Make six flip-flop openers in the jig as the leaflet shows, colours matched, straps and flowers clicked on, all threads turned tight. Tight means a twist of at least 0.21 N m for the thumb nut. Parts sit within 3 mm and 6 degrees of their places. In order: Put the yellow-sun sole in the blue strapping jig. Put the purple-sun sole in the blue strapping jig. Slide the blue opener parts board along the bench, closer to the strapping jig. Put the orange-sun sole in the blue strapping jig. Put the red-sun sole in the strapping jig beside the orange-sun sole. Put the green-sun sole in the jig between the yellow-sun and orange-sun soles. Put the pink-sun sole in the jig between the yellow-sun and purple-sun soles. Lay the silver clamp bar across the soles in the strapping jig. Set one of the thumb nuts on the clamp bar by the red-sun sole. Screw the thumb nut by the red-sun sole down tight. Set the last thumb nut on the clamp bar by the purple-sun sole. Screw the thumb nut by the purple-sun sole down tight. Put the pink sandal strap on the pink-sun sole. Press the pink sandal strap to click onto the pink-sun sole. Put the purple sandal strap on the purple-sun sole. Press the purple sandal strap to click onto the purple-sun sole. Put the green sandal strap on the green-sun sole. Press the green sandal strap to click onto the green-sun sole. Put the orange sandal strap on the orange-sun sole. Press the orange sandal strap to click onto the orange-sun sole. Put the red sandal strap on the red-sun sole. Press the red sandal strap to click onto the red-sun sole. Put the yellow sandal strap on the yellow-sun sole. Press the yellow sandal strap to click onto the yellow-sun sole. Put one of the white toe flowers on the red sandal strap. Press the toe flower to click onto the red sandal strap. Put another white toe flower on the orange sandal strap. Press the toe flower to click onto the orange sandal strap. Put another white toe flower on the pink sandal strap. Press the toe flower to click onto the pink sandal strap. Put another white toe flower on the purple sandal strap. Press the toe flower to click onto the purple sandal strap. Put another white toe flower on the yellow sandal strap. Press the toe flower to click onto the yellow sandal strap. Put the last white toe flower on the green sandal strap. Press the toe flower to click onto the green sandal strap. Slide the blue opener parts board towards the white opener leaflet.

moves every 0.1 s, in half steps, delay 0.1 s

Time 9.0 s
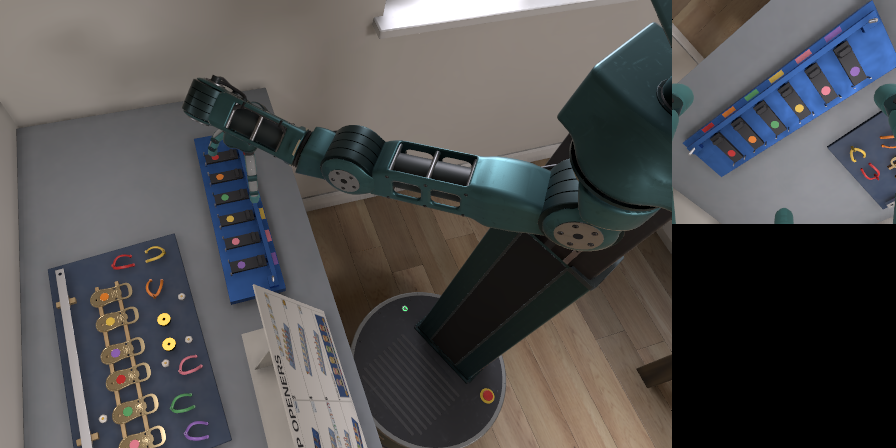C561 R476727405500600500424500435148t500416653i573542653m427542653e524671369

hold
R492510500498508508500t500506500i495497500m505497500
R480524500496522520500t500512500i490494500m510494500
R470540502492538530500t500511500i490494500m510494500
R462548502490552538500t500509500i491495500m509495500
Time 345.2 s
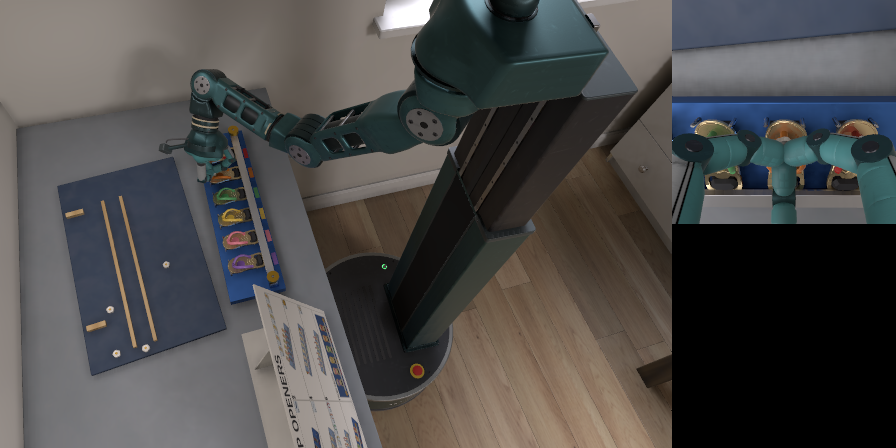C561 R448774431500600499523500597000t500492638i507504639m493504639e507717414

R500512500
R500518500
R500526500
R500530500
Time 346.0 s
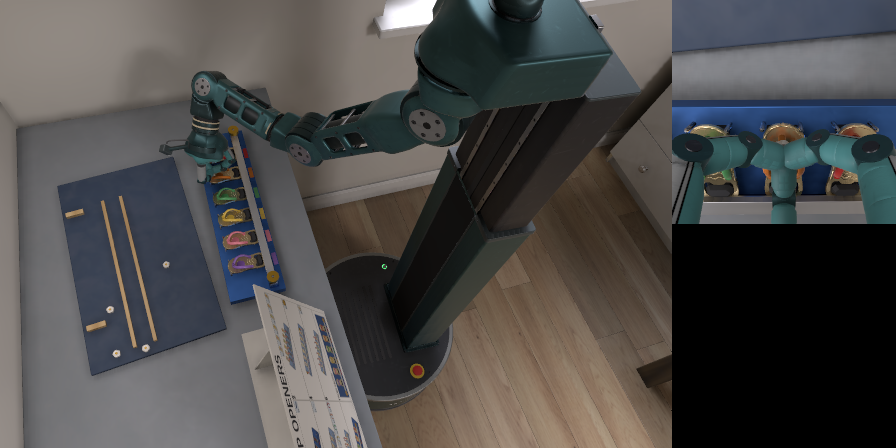C561 R447776431499600500523500597000t500494635i506503636m494504636e507716414

R504522496
R504510496t500508493i487492488m513492488
R502496494t500495500i501501497m499500497
R494486474t500486503i511507501m489506501
R485480450t500486503i512507501m488507501
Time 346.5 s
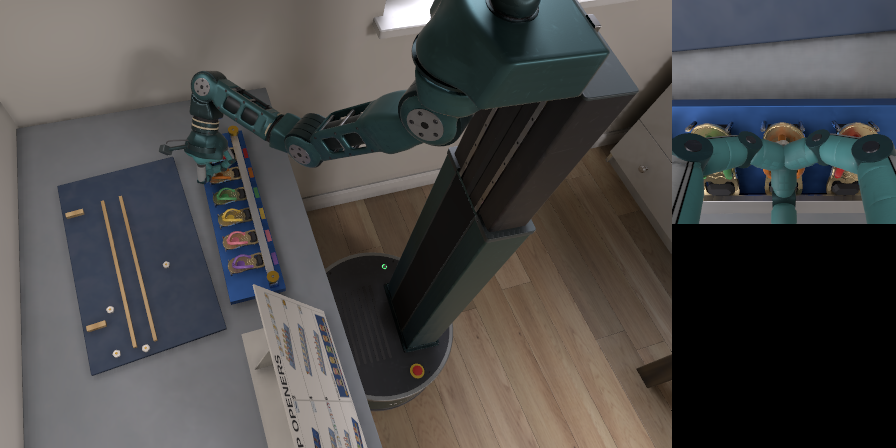C561 R447776431500600500523500597000t500493635i506503635m494504635e507717414

R477482426500502500500t500490502i510506502m490506502
R471488412500504500500
R467494406500504500500t500499499
R465498404500504502500
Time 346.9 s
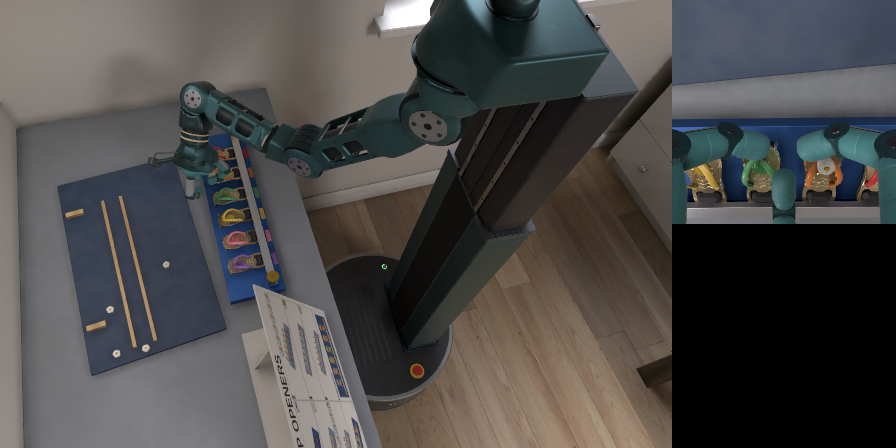C561 R443772417501600500524500597024t500479637i518510637m482510636e506719407

R465502404500504502500
R467504404500504500500
R467506404500504500500
R467510406500504502500
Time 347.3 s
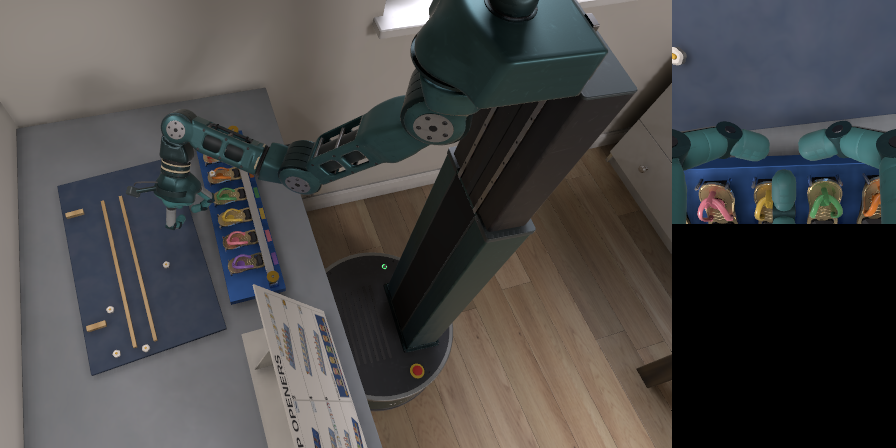C561 R435772397500600500527500596026t500479636i518511637m482511636e504719397

R467516408500504502500
R469522414498504502500
R477528434498504502500
R485532456
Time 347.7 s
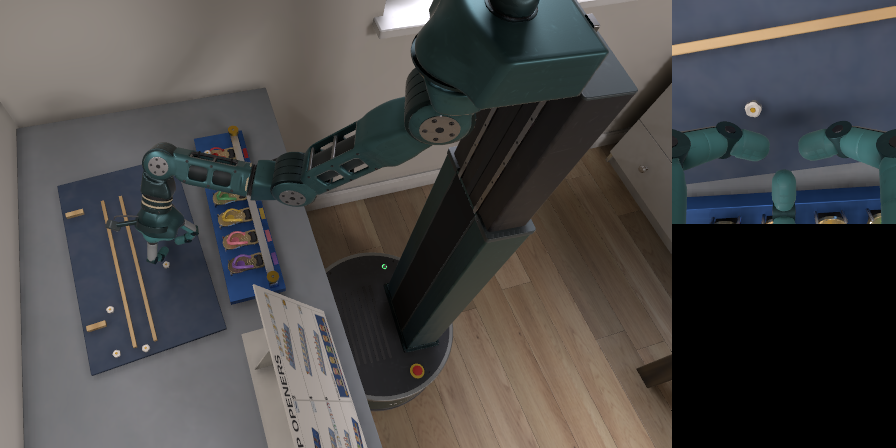C561 R429776378500600500530500596026t500479636i518511637m482511636e500717389

R492520480
R498508494500500500500
hold
hold
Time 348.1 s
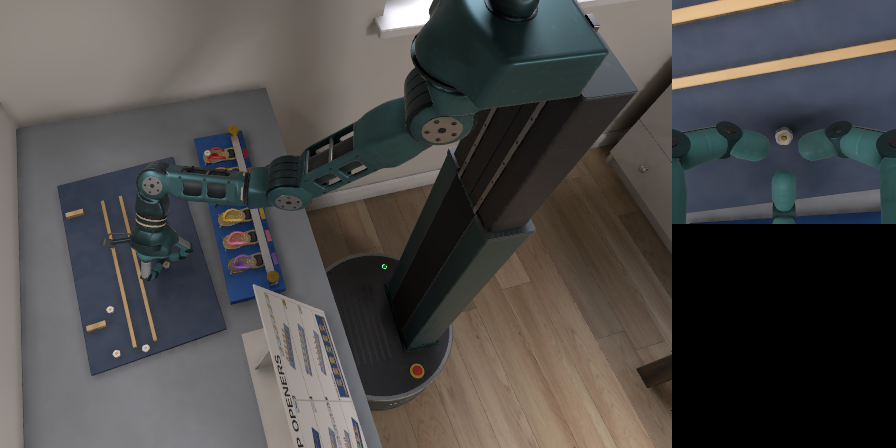C561 R427780372500600500531500595026t500479636i518511637m482511636e498716386

R500516500
R500534500
R502538502500502500500
R500532502
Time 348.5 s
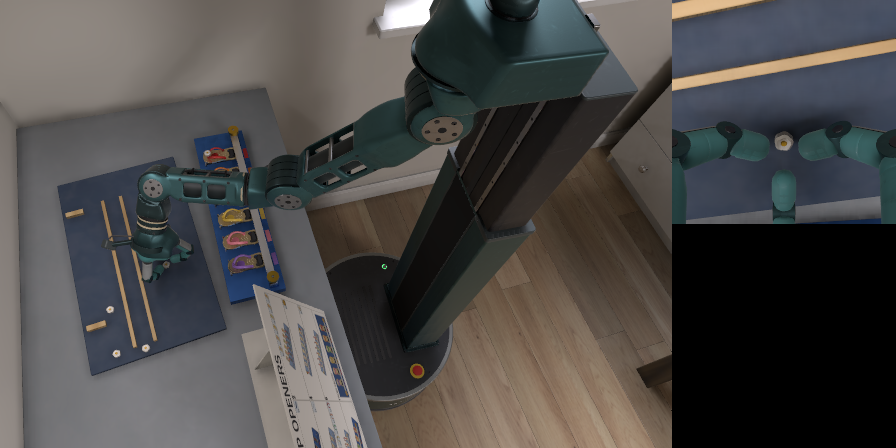C561 R427783372500600500531500595026t500479636i518511637m482511636e497715386

R500518500
hold
hold
R500502500t500503500i498499500m502499500
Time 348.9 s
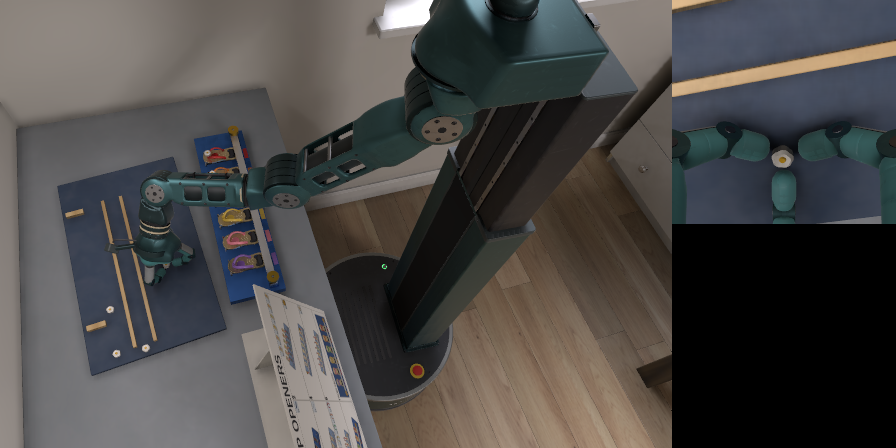C561 R427787372500600500532500595025t500479636i518511636m482511636e496715386

Rt500505500i496498500m504498500
Rt500505500
Rt500504500i496498500m504498500
Rt500504500i496498500m504498500
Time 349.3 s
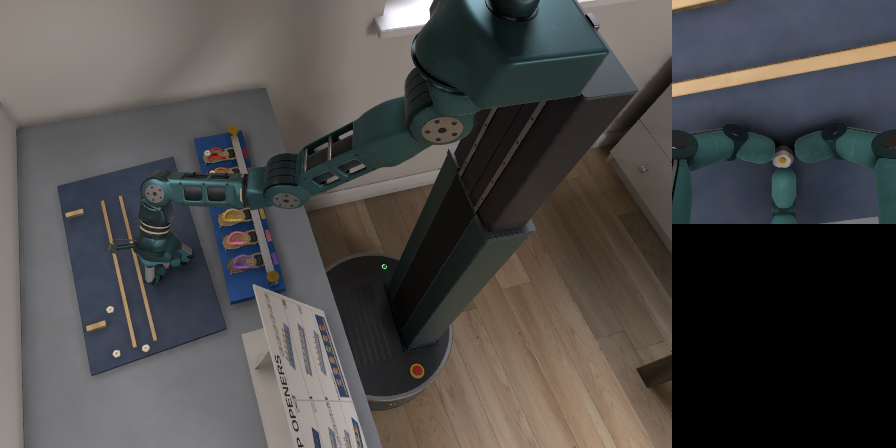C561 R427787372500600500532500595018t500484636i515509636m485509636e496715386

Ri496498500m504498500
Rt500504500i496498500m504498500
Rt500500499i499499499m501499499
Rt500501498i496498497m503498497
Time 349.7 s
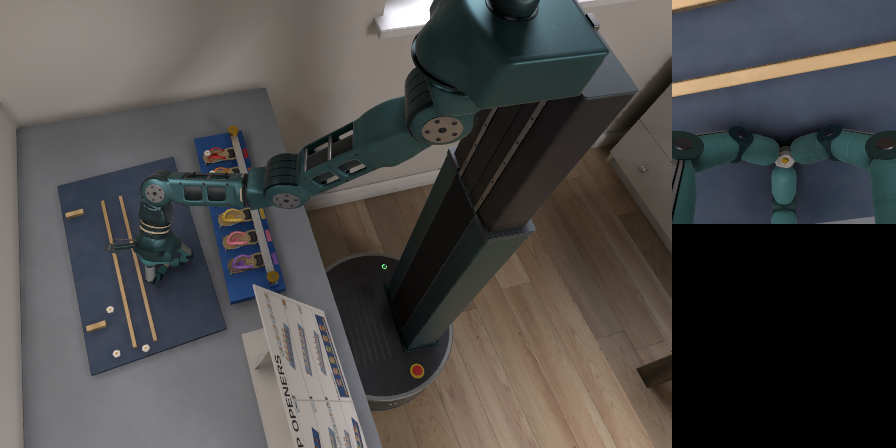C561 R427787372500600500532500595012t500487637i513507637m487507637e496715386

Rt500502498m504498497
Ri496497497
Ri496498498
hold
hold
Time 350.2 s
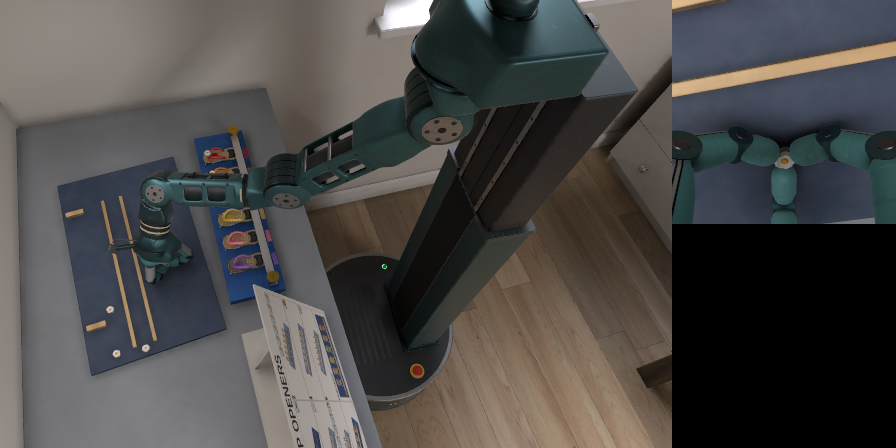C561 R427788372500600500532500595011t500487636i512507636m488507636e496715386

R508478502
R522458506500498500500
R546448517500496502500
R570452527500494500500
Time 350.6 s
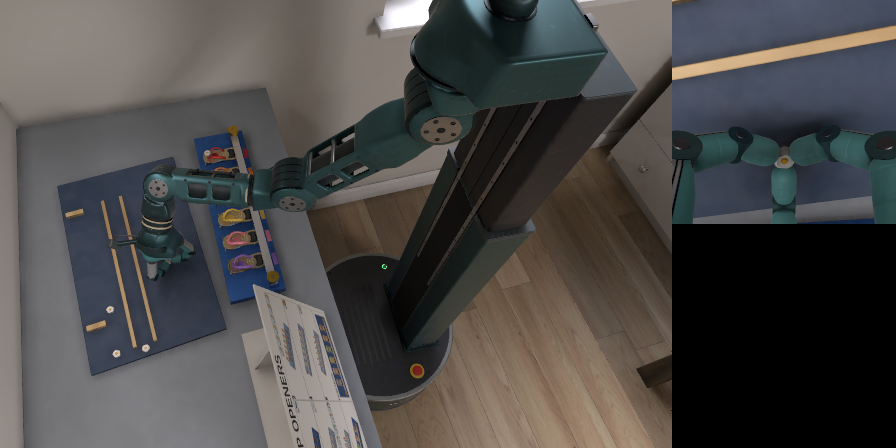C561 R430782373500600500531500595011t500487636i512507636m488507636e500718386

R586462533500494500500
R590474533500494498500
R592484533500492498500
R590490533500492498500
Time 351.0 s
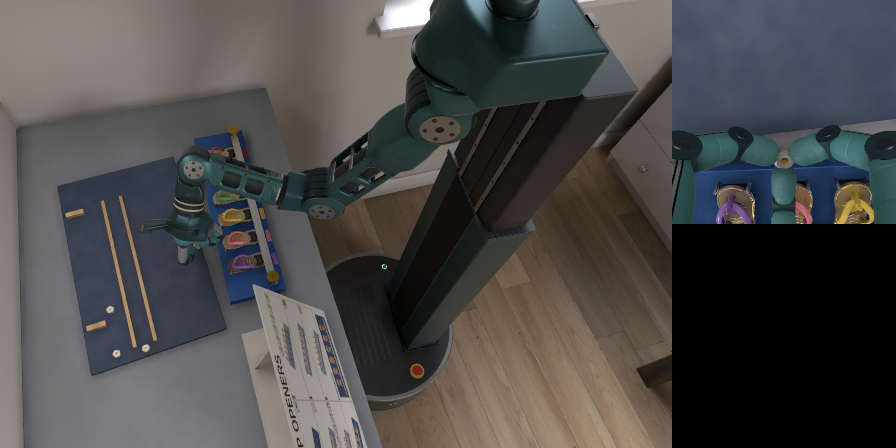C561 R447775379499600500526501596011t500487636i512507636m488507636e515728389

R578494529500492498500
R558498521500494498500
R532500512
hold
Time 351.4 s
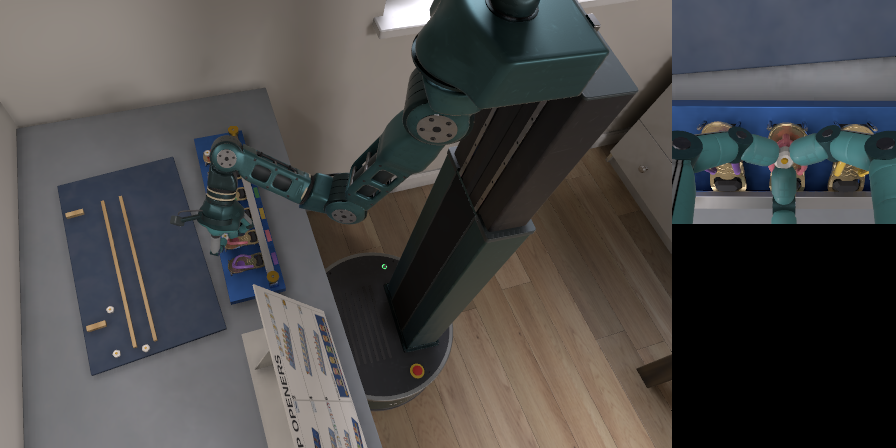C561 R462773385499600500522501598011t500487636i512507636m488507636e528733390

hold
hold
R498508500502500498500
R496518500
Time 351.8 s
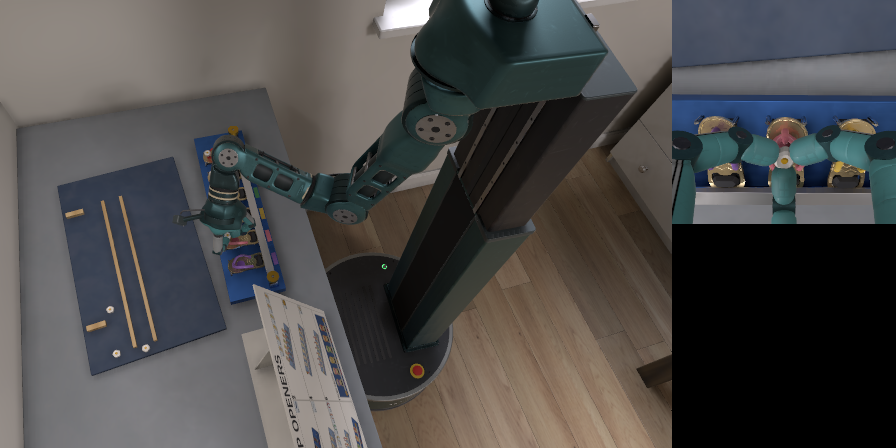C561 R462774385499600500522500598011t500487636i512507636m488507636e529733390

R496522500
R498518500i498498499m502498499
R500512500t500501500i499499500m501499500
Rt500499500i501500500m499500500
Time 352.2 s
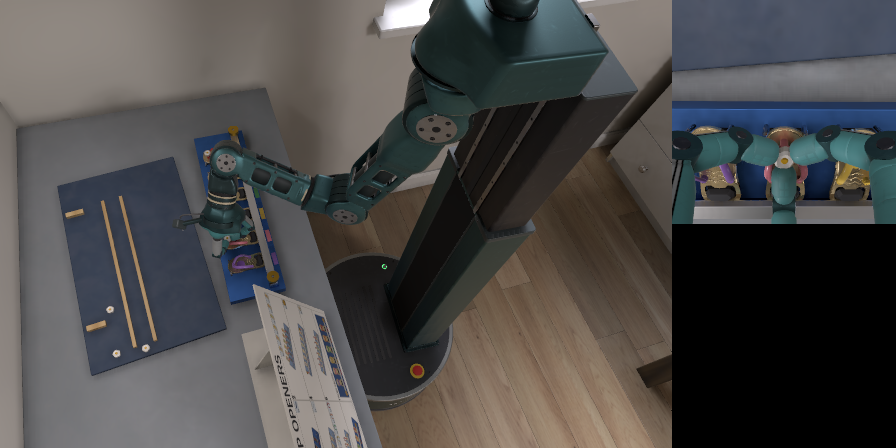C561 R461778385500600501522499598011t500487636i512507636m488507636e528733389

Rt500498500i501501500m499501500
Rt500498500i502501500m498501500
Rt500497500i502501500m498501500
Rt500497500i503502500m497502500
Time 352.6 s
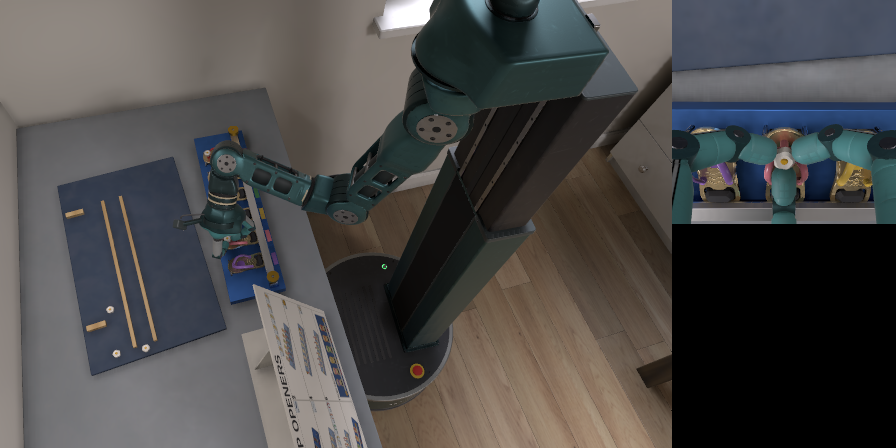C561 R461778385500600501522499598015t500484636i514508636m486508636e529733389

Rt500497500m498501500
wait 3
Rm499500500
hold
hold
R502486500
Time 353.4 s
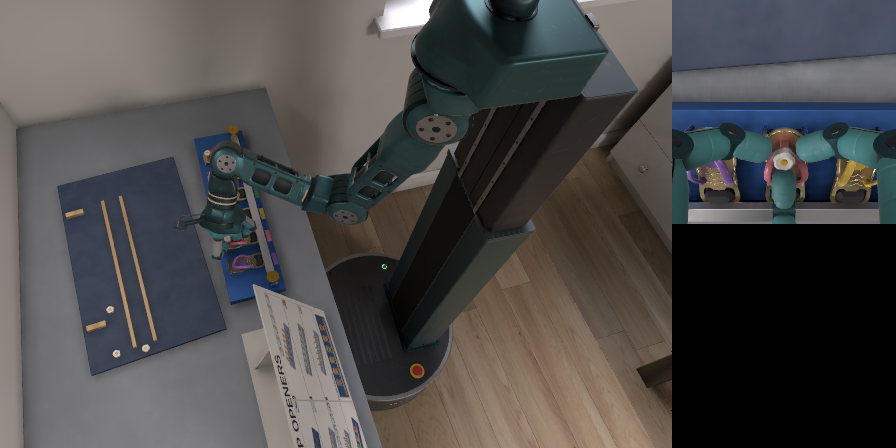C561 R461778385500600500522500598021t500481636i517510636m484510636e529733389

R502474500t500503500i498499500m502499500
R500478502t500505500i496498500m504498500
hold
R500500500t500504500i496498500m504498500
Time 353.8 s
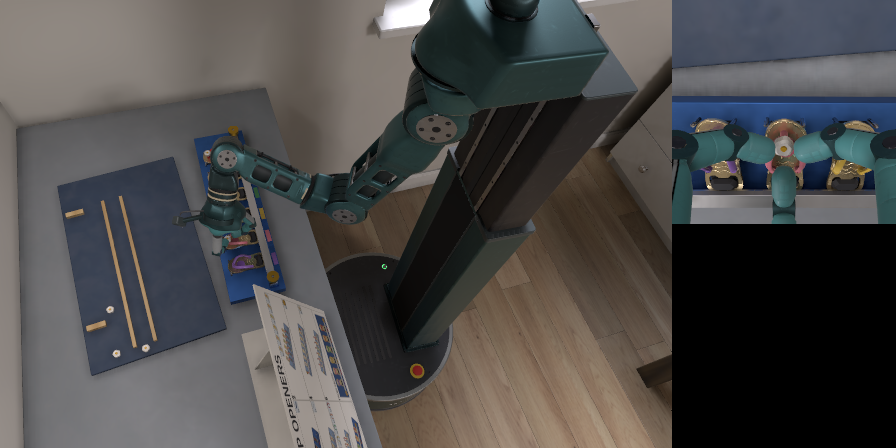C561 R462774385500600501522500598016t500485636i514508636m486508636e528733390

Rt500504500i496498500m504498500
Rt500504500i496498500m504498500
Rt500504500i496498500m504498500
Rt500504500i496498500m504498500
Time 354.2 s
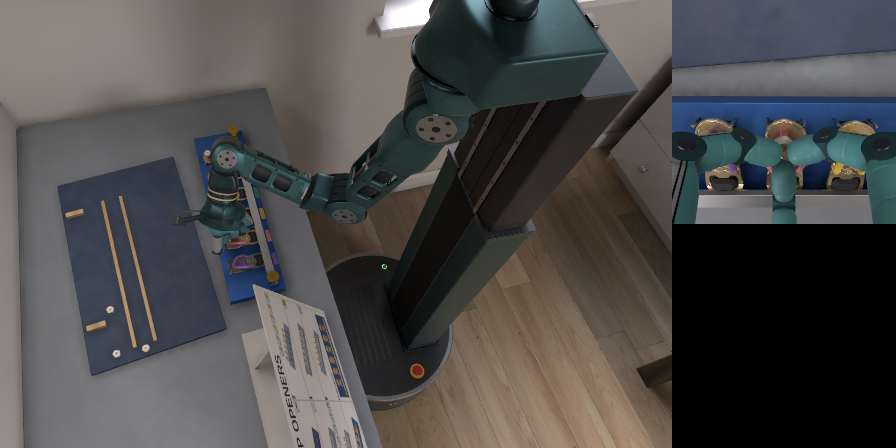C561 R462774385500600501522500598006t500489636i510506636m490506636e528733390

Rt500504500i496498500m504498500
Rt500504500i496497500m504497500
Rt500501499i498499498m502499498
R500502500t500503498i496498497m504498497
R500508500
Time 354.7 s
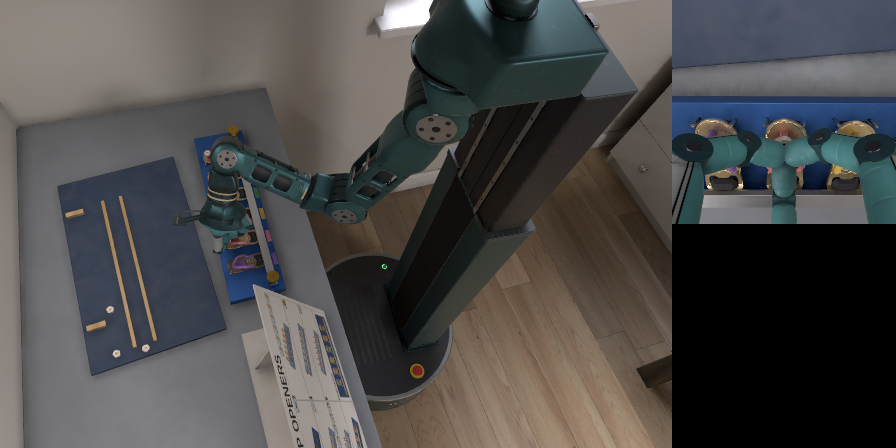C561 R462774385500600500522500598000t500492637i508504637m492504637e528733390

R500514500
R500516500
R500522500t500508495i489494492m511494492
R500528500t500513490i482490485m518490485
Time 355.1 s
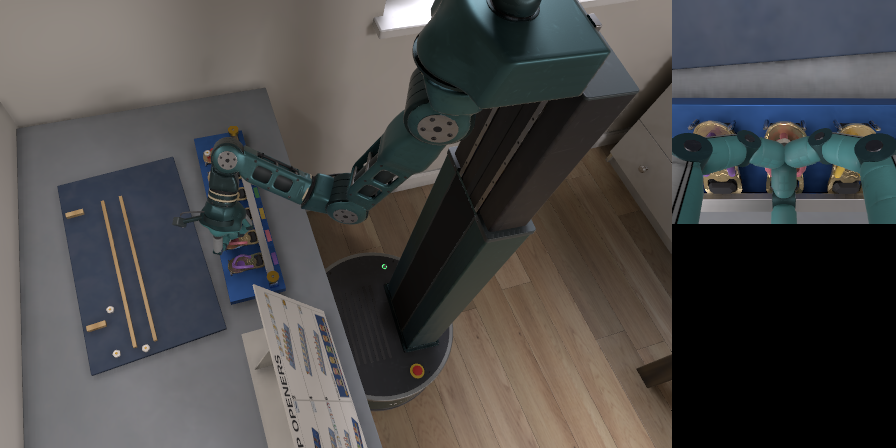C561 R462775385499600500522500598000t500492636i508504637m492504637e528733390

R500528500t500516488i479488481m521488481
Ri481489483
Rm519489484
hold
R502522500t500514490
R502510500t500507494i488493490m512493490
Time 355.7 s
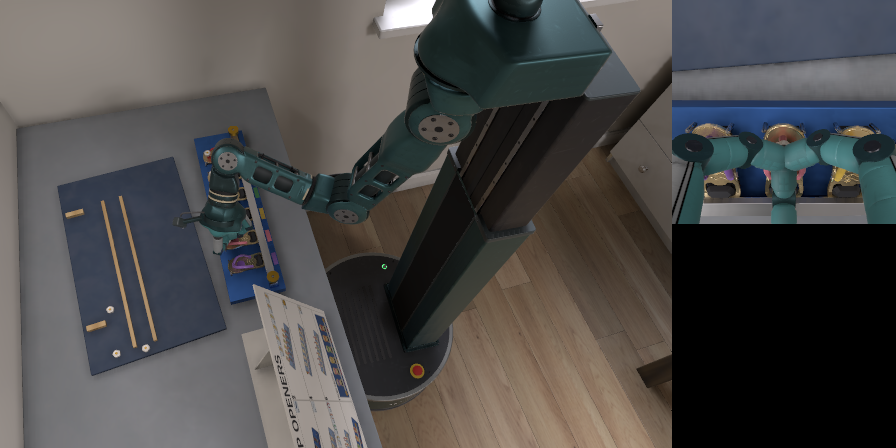C561 R461776385499600500522500598000t500494635i506504635m494504635e528733390

R502494496500502496500t500495500i501501498m499501498
R492478484t500486503i511506501m489506501
R480466466500502500500t500486503i512507502m488507502
R469464444500506500500t500490501
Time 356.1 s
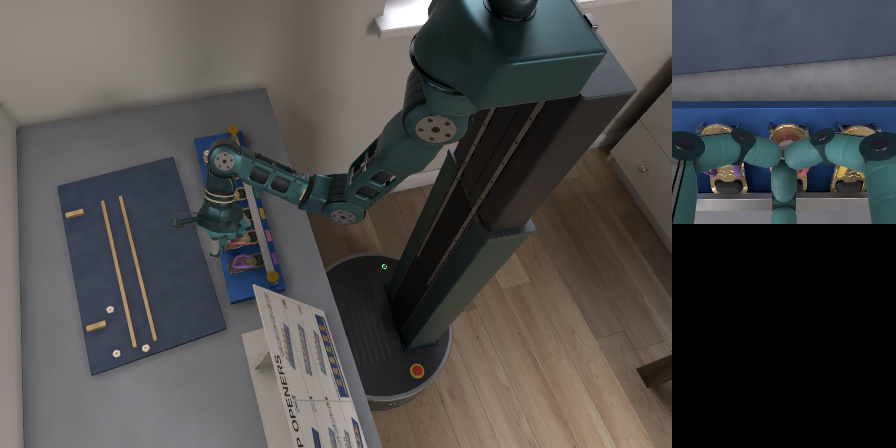C561 R460773383500600501523499597010t500485636i511506635m489506634e527733389

R457472425500510500500i505503501
R449480417500514500500
R447486415500514500500
R449490415498514502500
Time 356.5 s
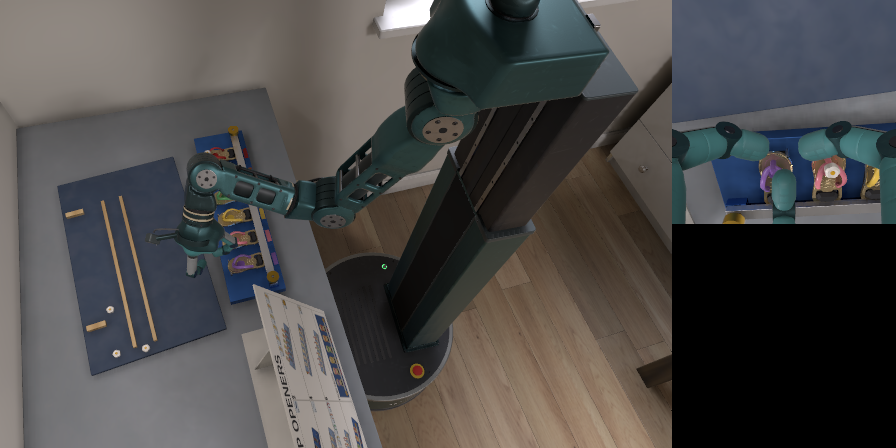C561 R451768368501600501530499595025t500479636i518511636m482510636e520730385

R449492413498514502500
R449494413498516502500
R449496415500516502500
R449500415500514502500
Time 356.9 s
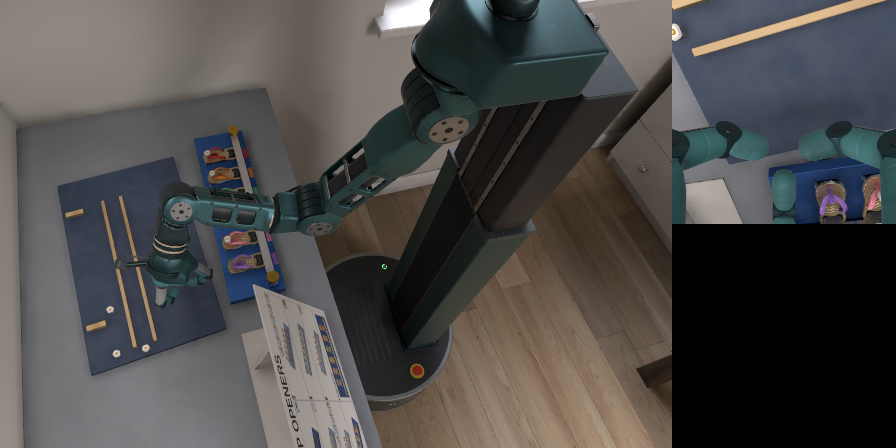C561 R440766349501600500540499591026t500478636i519511636m482510637e511725377

R447502415500514502500
R449502415498516502500
R451504419498516502500
R459508432498512502500
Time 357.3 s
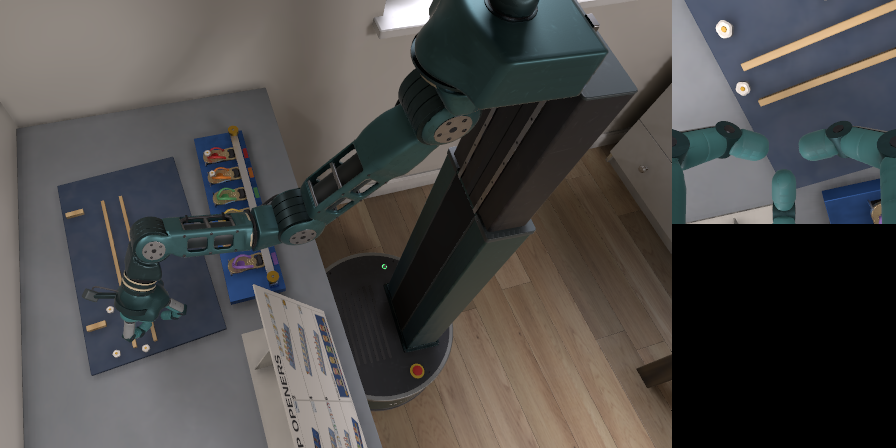C561 R430767331501600500550499586026t500478636i519511636m482510637e502717368

R469512450500508502500
R482510472
hold
hold
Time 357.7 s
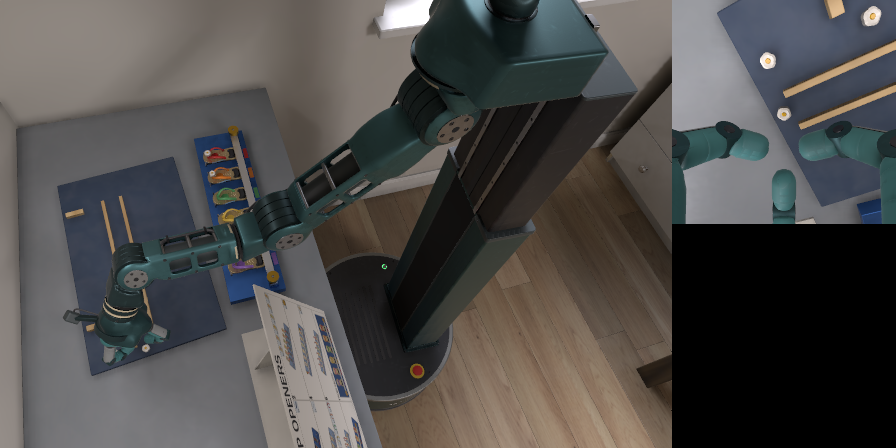C561 R424769322501600501554499584026t500478636i519511636m482510637e495708361

hold
R500500502
hold
R500510500e500510502
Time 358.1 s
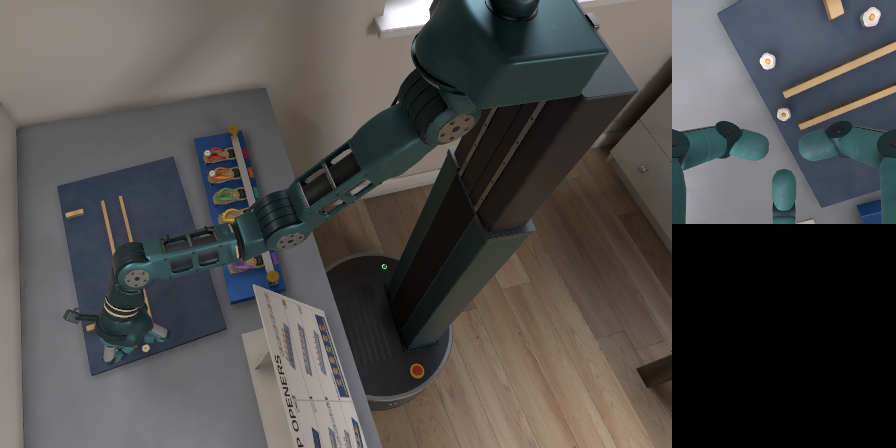C561 R424769322500600500554500584026t500478636i519511636m482510637e495709361

R500526500e500526500
R500542500e500540500
R498546500e500544500
R498542500e500544500
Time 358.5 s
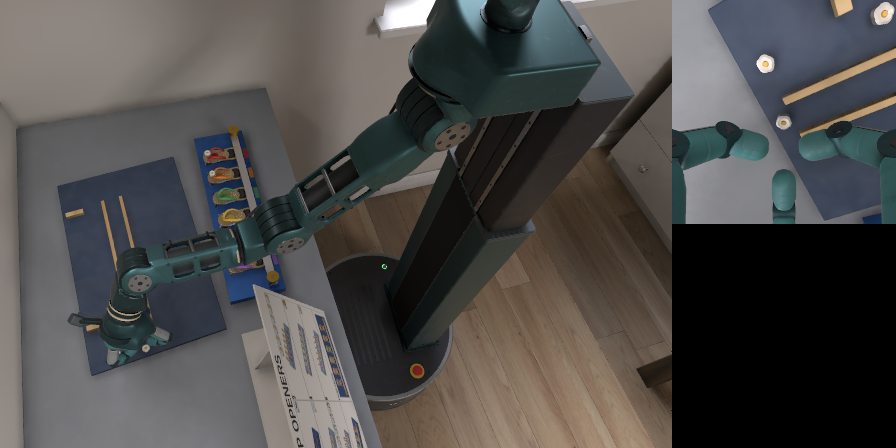C561 R424775322500600500554500584026t500478636i519511636m482510637e495713361

R500528500e500534502
hold
hold
hold
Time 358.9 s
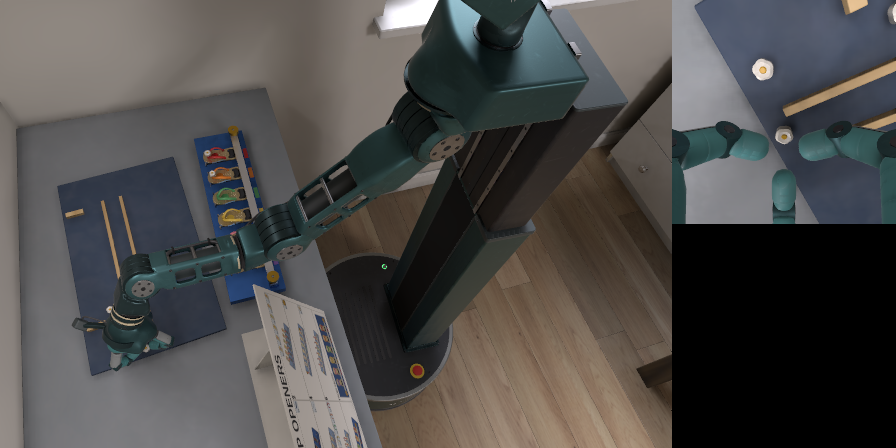C561 R424780322500600500554500584026t500478636i519511636m482510637e495720361

hold
hold
R500518500
R498536502
R498540502498500500500
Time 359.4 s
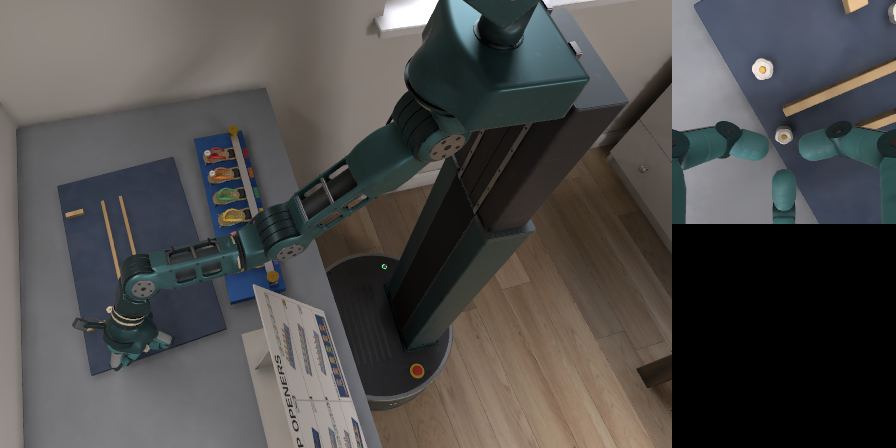C561 R424781322500600500554500584026t500478636i519511636m482510637e495720361

R498532500
R500518500
hold
R502504500
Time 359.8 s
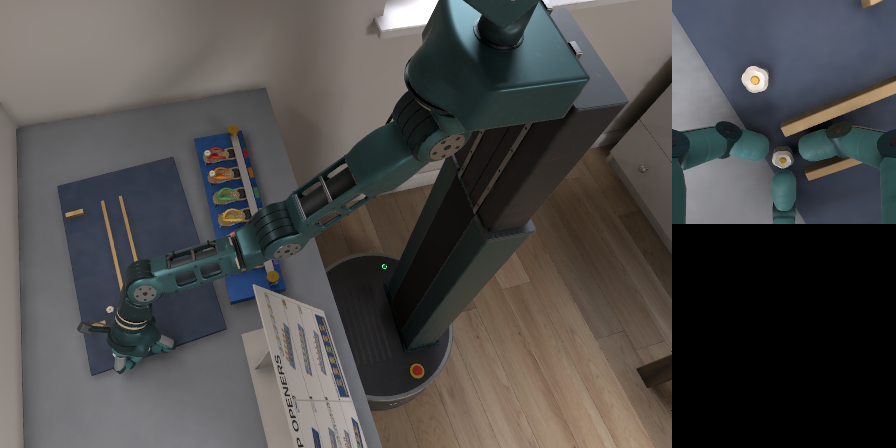C561 R424787323500600500554500584026t500479636i518511636m482510636e494718361

Rt500503500i498499500m502499500
Rt500505500i496498500m504498500
Rt500505500
Rt500504500i496498500m504498500
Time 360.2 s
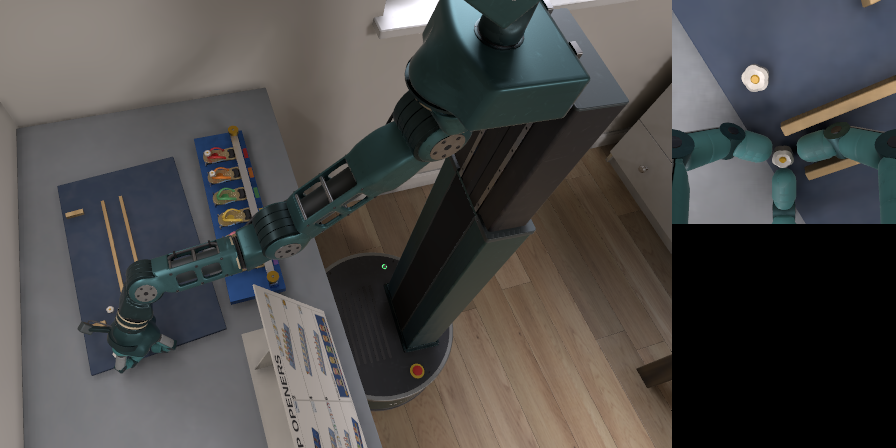C561 R424787323500600499554500584020t500482636i517510636m484509636e494719361

Rt500503500i496498500m504498500
Rt500503500i496498500m504498500
Rt500504500i496498500m504498500
Rt500499500i499500500m501500500
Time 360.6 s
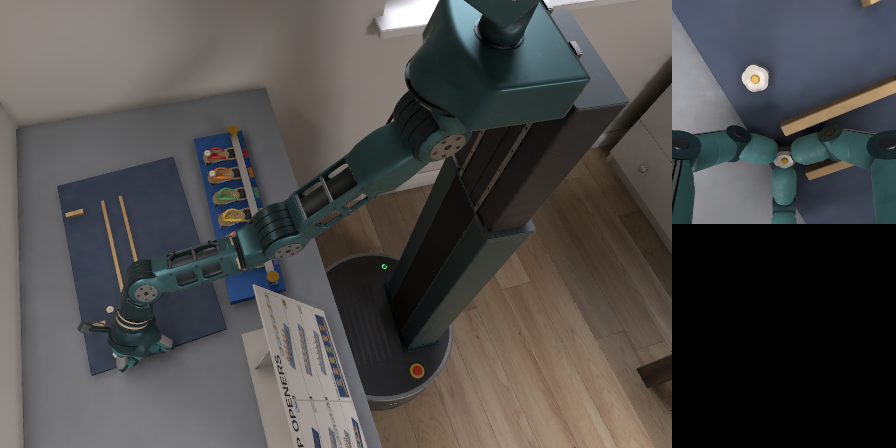C561 R424787323500600499554500584013t500486636i513508636m487507636e494719361

Rt500501499i497498498m503498498
Rt500502498i496498497m504498497
hold
Ri496498498m504498498
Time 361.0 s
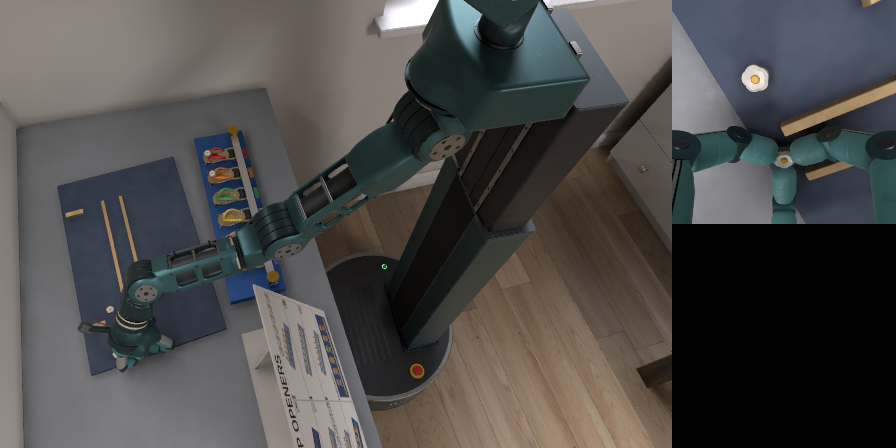C561 R424788323500600499554500584011t500486636i512507636m488507636e494719361

hold
hold
R510482510500498500500
R522462524
R539454544500494500500
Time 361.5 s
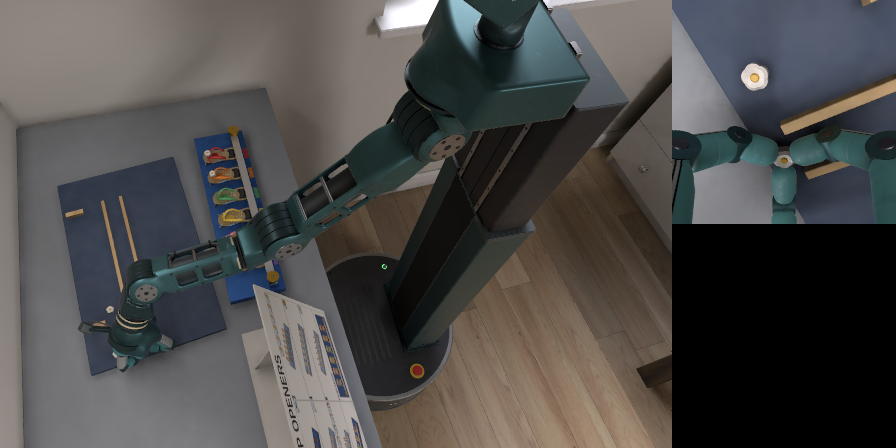C561 R424787323500600499554500584011t500486636i512507636m488507636e495720362

R557458563500488500500
R567468575500484498500
R569476577500484498500
R569482579502484498500
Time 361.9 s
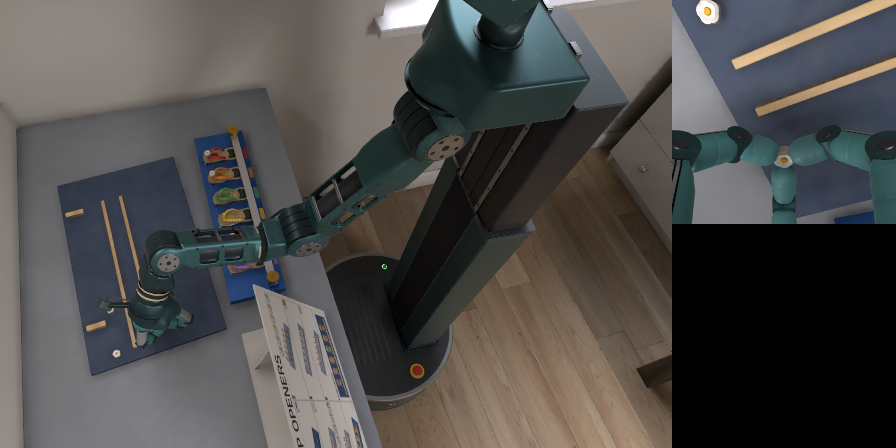C561 R435778335499600499548501588011t500486636i512507636m488507636e506732370

R569486579502482498500
R571490579500482498500
R571494579500482498500
R571496577502482498500
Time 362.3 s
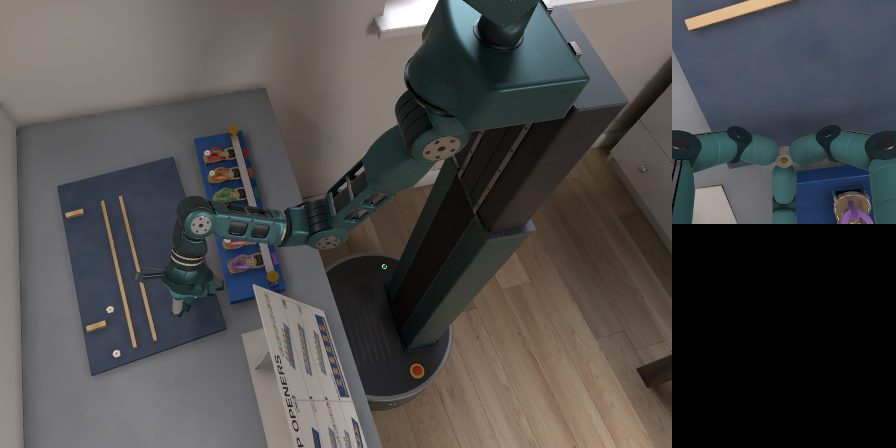C561 R450775351499600499536501593011t500486636i512507636m488507636e518740378

R567496575502482498500
R557498565500486498500
R543498551500490498500
R524500528
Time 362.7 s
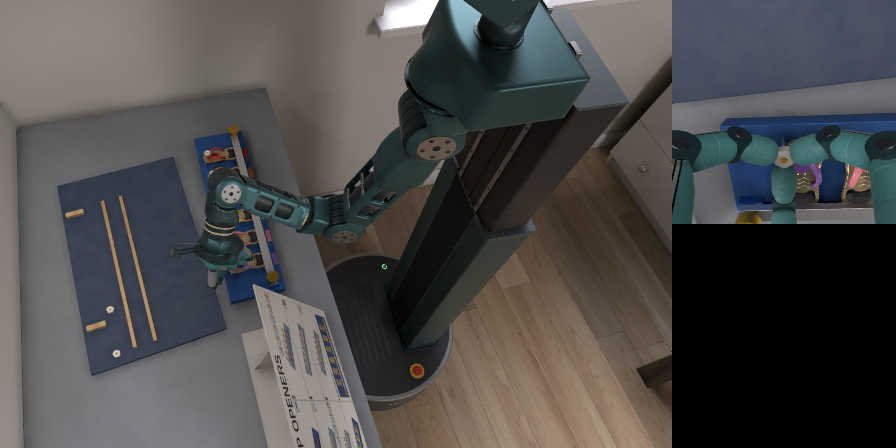C561 R463774366499600499525501597011t500486636i512507636m488507636e528745384

R508500510
hold
hold
R498508500502500498500
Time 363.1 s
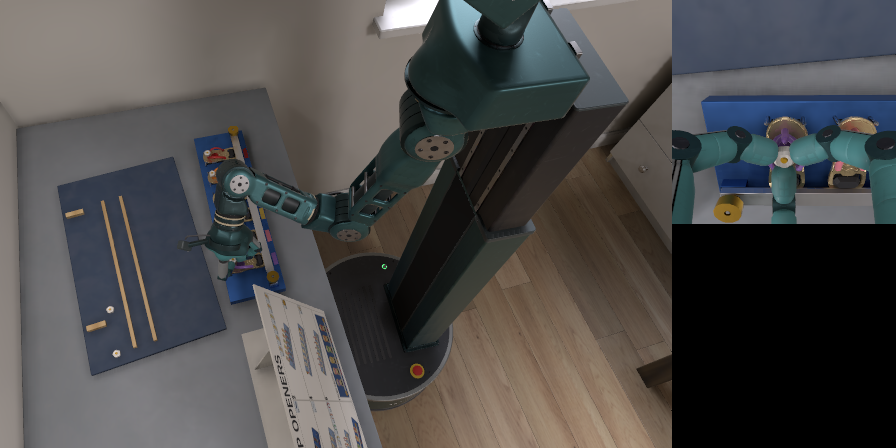C561 R467774370500600499523501597011t500486636i512507636m488507636e530745385

R498516500
R498520500
R500518500i498498498m502498498
R500512500t500501500i499499500m501499500
